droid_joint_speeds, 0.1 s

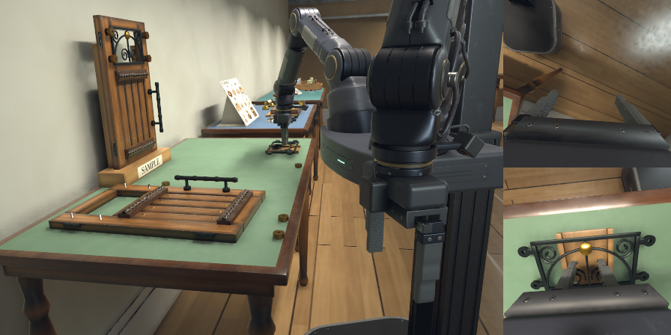R joints 80 43 -3 76 -1 41 -61, 136 -699 42, 0 1 -100, 35 94 1, 42. L joints 42 23 -14 107 -11 35 -46, 282 519 134, 0 0 -100, 0 100 0, 110. Torso joints 578. Base. Camera 517 934 385, -14 -96 -26, -99 15 -4

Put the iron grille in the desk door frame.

[0.02, 0.16, 0.01, -0.11, 0.01, -0.06, -0.01, 0.62, 0.00, 0.00, 0.00, 0.00, 0.00, 0.00, 0.01, 0.00, -0.001, 0.000, 0.000, 0.00]
